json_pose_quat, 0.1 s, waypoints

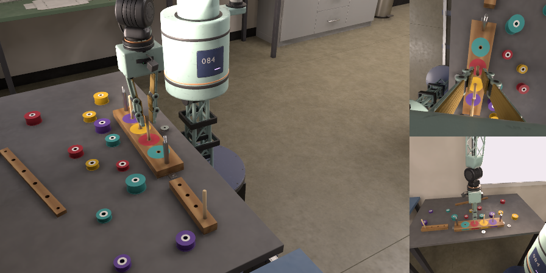R 426 -392 917, 0 0 -100, 2 -100 0, 26. Base. Camera 1492 -730 1574, -74 38 -56, 46 89 -1
{"arm": {"position": [0.426, -0.392, 0.917], "rotation": [0.000, -1.000, -0.010, 0.000], "gripper": 0.026}, "base": [0.000, 0.000, 0.000]}

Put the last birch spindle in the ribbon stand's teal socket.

{"arm": {"position": [0.426, -0.392, 0.937], "rotation": [0.000, -1.000, -0.012, 0.000]}, "base": [0.000, 0.000, -0.001]}
